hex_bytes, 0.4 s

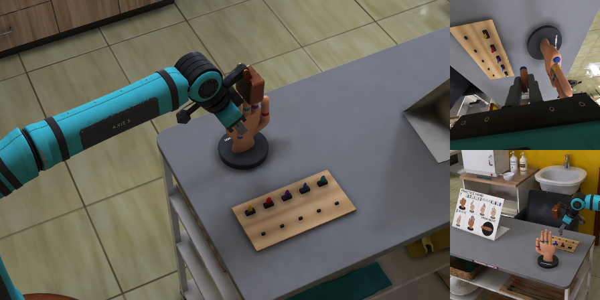R -13 1277 1182, 37 91 20, -49 1 87, 14. Camera 1480, -3 75 66, 100 4 0

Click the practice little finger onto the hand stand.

722AB98B27DA8187E8FF6
